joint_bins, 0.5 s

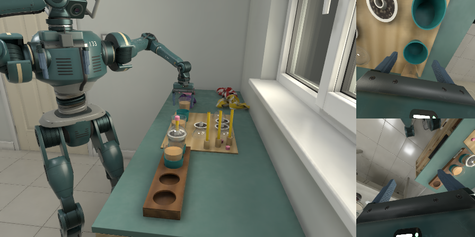R joints 122 38 -90 113 -58 99 -103, 350 -121 391, 0 0 -100, 0 100 0, 110. L joints 78 127 -103 120 -95 67 -55, 150 541 111, -1 0 -100, -74 -67 1, 91. Torso joints 413. Base. Camera 1137 -350 530, -71 61 -36, 65 76 1

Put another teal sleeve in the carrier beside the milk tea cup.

128 128 128 128 128 128 128 255 127 123 118 125 123 117 131 210 128 128 128 128
